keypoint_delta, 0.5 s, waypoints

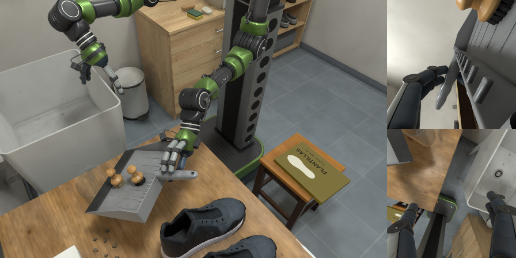R -307 597 764, 0 100 0, -89 0 45, 126, tips 0 -75 146, 12 74 147, -12 74 147. L -64 635 432, -35 1 -94, 16 99 -5, 17, tips 0 17 143, 12 -14 144, -12 -20 146. Camera 918, 0 73 68, 100 0 0

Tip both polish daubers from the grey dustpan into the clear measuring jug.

R500500500500500500500500500 L469454511502485498498516500t500478490i500515493m500523490
